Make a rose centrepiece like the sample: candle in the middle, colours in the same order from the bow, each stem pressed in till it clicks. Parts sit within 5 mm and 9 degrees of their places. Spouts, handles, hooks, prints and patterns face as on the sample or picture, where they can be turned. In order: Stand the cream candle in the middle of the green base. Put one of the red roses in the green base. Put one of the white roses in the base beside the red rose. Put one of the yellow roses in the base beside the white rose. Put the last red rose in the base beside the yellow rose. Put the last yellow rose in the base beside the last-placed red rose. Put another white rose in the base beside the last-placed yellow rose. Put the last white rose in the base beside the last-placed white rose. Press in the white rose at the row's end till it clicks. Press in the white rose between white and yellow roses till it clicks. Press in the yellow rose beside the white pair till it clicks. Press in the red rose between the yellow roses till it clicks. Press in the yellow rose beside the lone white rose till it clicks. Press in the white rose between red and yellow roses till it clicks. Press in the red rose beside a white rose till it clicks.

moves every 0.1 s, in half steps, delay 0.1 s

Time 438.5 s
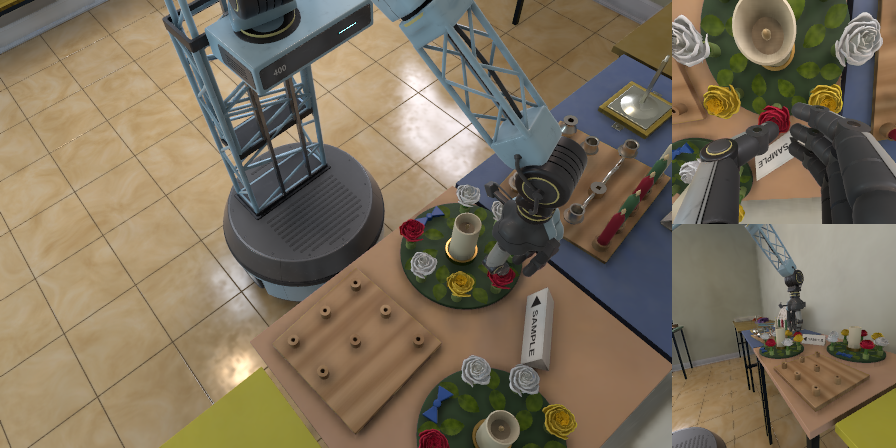C558 R566732363499600499587501550016t500479676i530518678m500519678r470518678e494592417

R412490473t500501499
R412498492t500505497
R438504505
R464510507
R487518505
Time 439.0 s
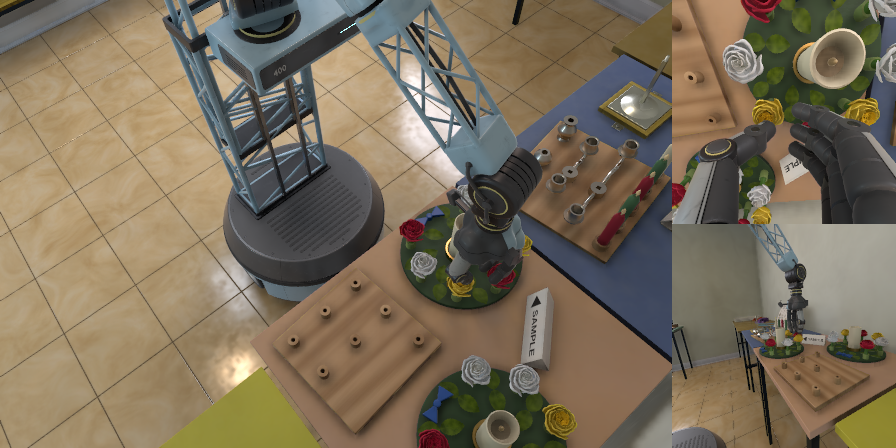C558 R548730358500600500587500550018t500477677i530518678m500519678r470518678e482586416

R496524501
R496528499
R495534497
R496534499
R500532500t500496503
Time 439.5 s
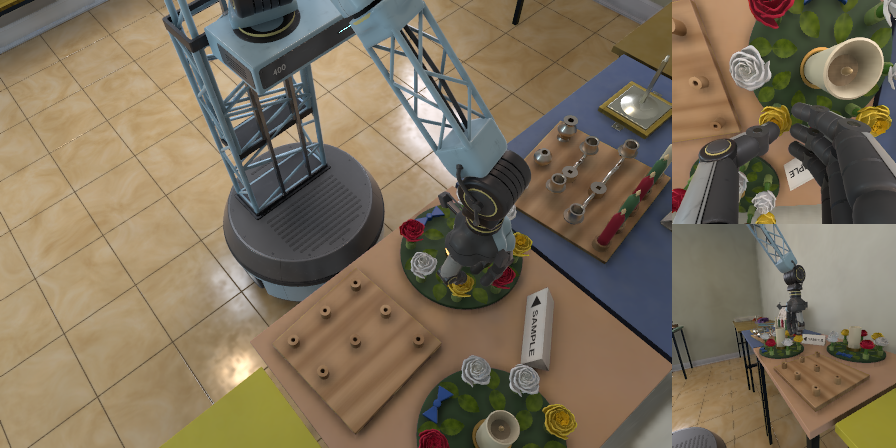C558 R545733358499600499587501550013t500483673i530518678m500519678r470518678e482586416

Rt500494505
Rt500492505
R504526503t500491506
R505508503t500490506
R501490506t500489507
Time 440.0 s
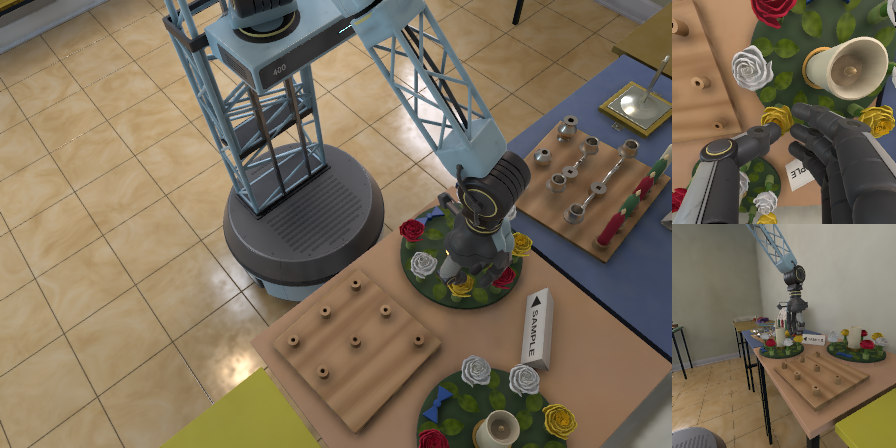C558 R545733358499600498587502550011t500484673i530518678m500519678r470518678e482586416

R467484512t500490505
R428482520t500493503
R418488542t500502499
R432498560t500505497
R462506555
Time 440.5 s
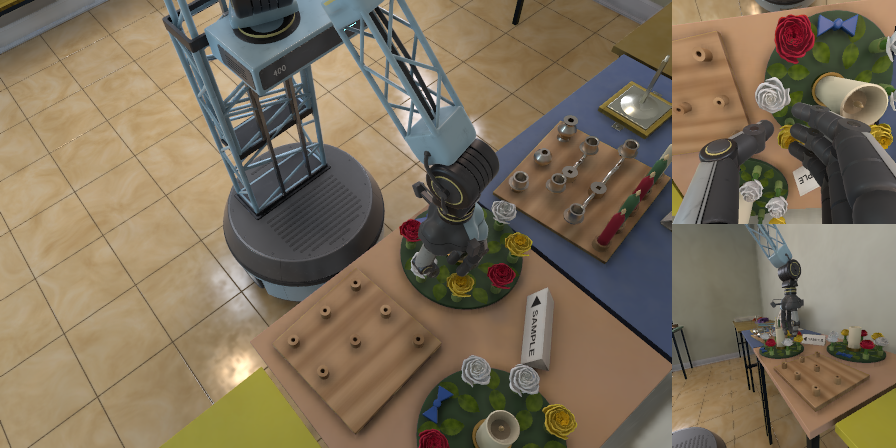C558 R533730365500600500587500550021t500475679i530518678m500519678r470518678e475579420

R481510533
R494518511
R498524502
R496528499
R495534497
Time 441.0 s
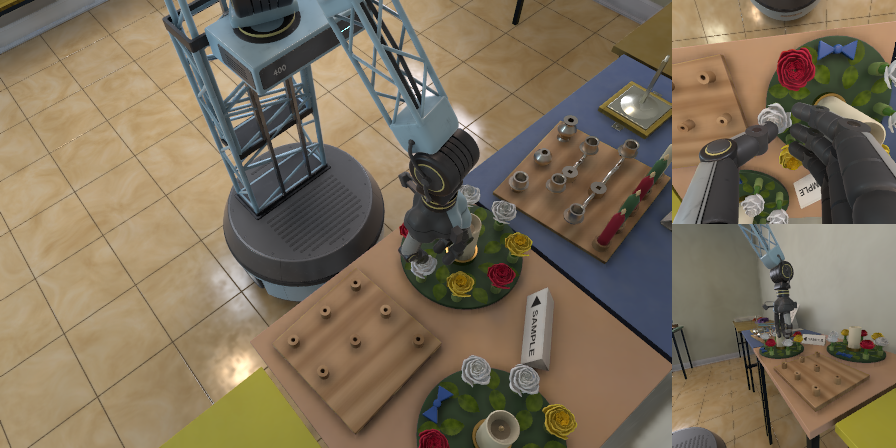C558 R529732370500600499587501550015t500480675i530518678m500519678r470518678e473576422

R496536499
Rt500495503
Rt500493505
R504530503t500492506
R504528503t500490506
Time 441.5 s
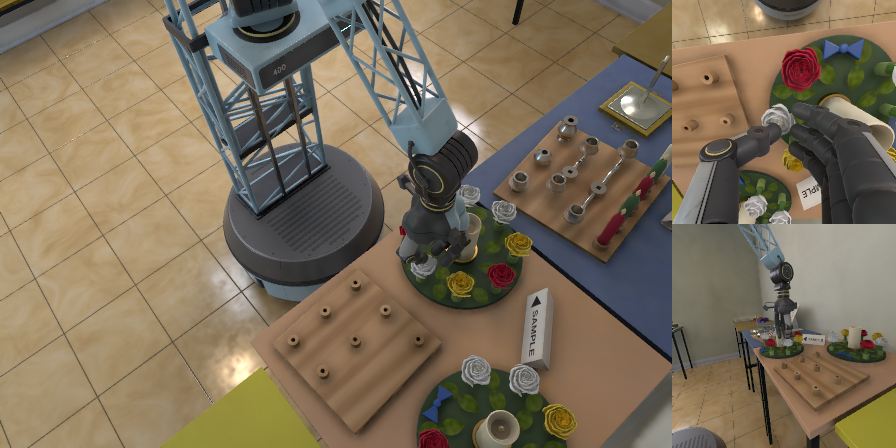C558 R527733370499600498587502550011t500485672i530518678m500519678r470518678e474576422

R507512504t500489506
R506496511t500488506
R484490538t500489506
R461488568
R471490588t500499501
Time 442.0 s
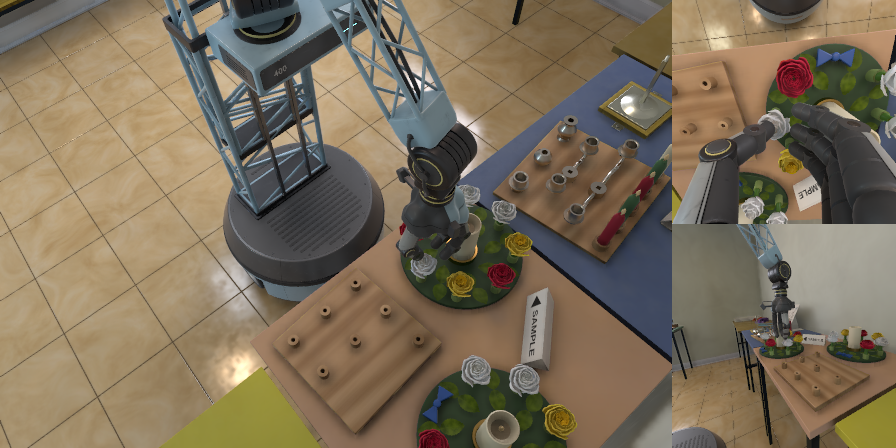C558 R526731375499600500586501550021t500474679i530518678m500519678r470518678e473574424

R497496591t500505497
R511506566t500507496
R509510535
R502518511
R500524502
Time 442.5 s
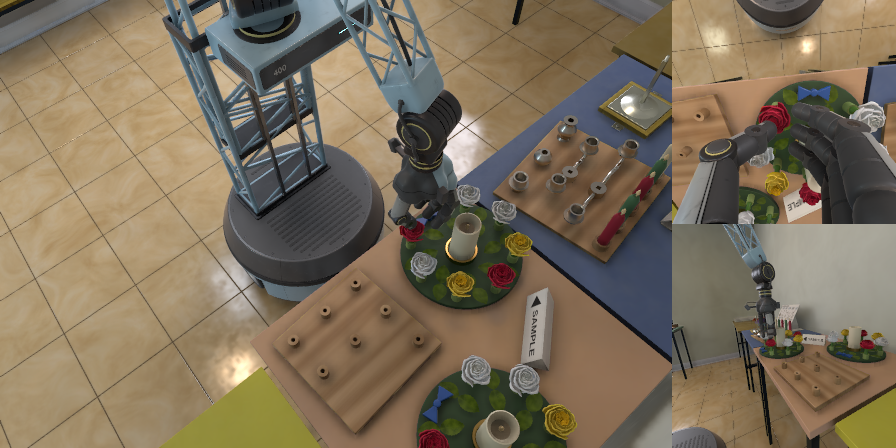C558 R525732391500600500587500550017t500479676i530518678m500519678r470518678e473568433

R496526499
R496532497
R498532500t500498502
Rt500496504
Rt500494505
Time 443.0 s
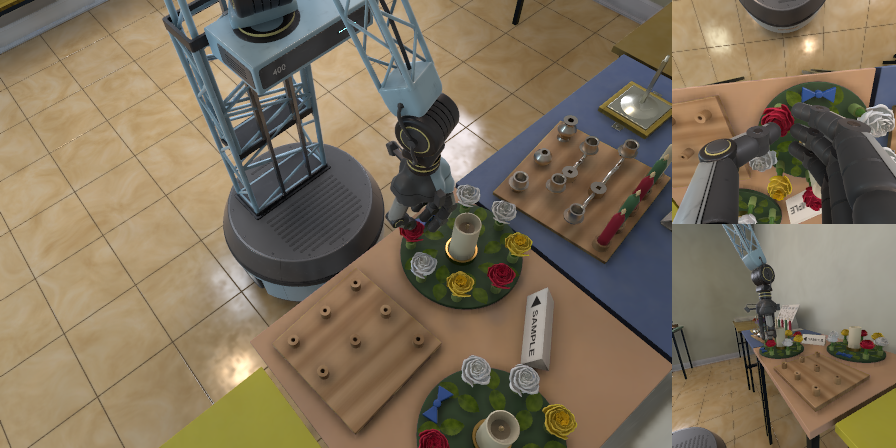C558 R524733390499600498587502550012t500484672i530518678m500519678r470518678e475568432

Rt500493505
R504526501t500489506i500503500m500503500r500503500
R505502503t500483506i500507500m500506500r500507500
R507472504t500477506i500510500m500510500r500510500
R502434502t500473503i500511500m500511500r500511500
